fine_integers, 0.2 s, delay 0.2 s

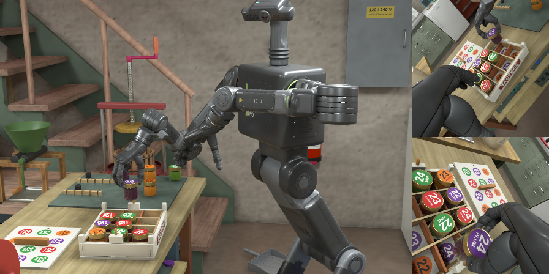R 457 -173 160, 0 -1 -100, 100 7 0, 45, tips 15 16 124, 24 75 125, 6 76 125, -10 43 56, -22 42 51. L 347 149 291, 0 0 -100, -57 82 0, 96, tips 15 12 123, 21 -106 124, 4 -106 125, -13 -107 122, -28 -104 102. Base. Camera 1010 1564 740, -42 -88 -23, -90 44 -2
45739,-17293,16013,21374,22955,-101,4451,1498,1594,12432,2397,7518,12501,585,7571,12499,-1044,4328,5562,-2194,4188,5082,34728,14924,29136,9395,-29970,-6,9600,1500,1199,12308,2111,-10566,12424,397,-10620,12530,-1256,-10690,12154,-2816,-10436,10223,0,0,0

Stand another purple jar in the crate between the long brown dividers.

45836,-16621,13961,21195,23150,-21,2953,1740,4218,11799,2260,6175,12227,554,6216,12112,-1022,4277,5565,-2150,4184,5078,34684,14874,29156,9399,-29974,-15,9600,1500,1198,12309,2111,-10566,12424,397,-10620,12530,-1256,-10691,12154,-2816,-10436,10223,-2,-2,0
